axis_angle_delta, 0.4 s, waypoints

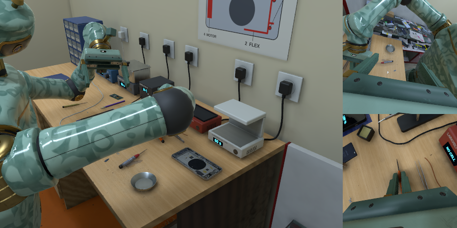R 579 69 16, 2 54 -84, 100 -5 0, 9. L 429 83 232, -16 -84 -52, -98 7 18, 110. Base. Camera 219 -706 529, 42 78 -46, 87 -49 -2

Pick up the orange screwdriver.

right position: 0.0 -0.1 2.0; rotation: 0.15 -0.79 0.59 0.9; gripper: 0.0
left position: 0.0 0.4 -0.2; rotation: 0.19 -0.87 -0.46 17.5; gripper: 9.7
base: 0.0 0.0 0.0
